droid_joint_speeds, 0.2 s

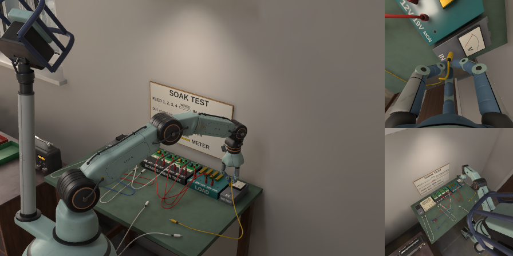R joints 22 53 50 3 69 37, 608 -248 112, 0 0 -100, 50 -87 0, 6, tips 0 -7 146, 15 9 147, -7 5 146. Torso joints 262. Base. Camera -752 -960 1131, 74 51 -45, 58 -81 3

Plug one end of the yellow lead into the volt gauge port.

[0.04, -0.07, 0.18, 0.01, -0.11, -0.05, 0.98, 0.000, 0.000, 0.000, 0.000, 0.000, 0.000, 0.000, 0.000, 0.000, 0.000, 0.000, 0.000, 0.00]
